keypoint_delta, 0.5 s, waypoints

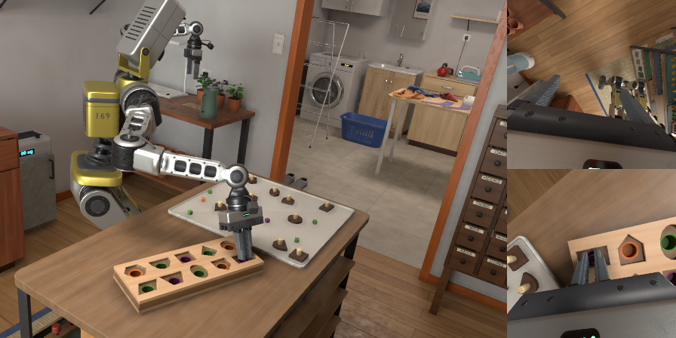R 61 643 1025, 22 93 -30, -80 0 -60, 12. L -238 401 2145, 0 100 0, 37 0 -93, 110. Base. Camera 690, 5 36 93, 99 -13 0

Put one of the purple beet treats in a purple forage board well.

R500502500512500509488500491 L500500500 B500500500
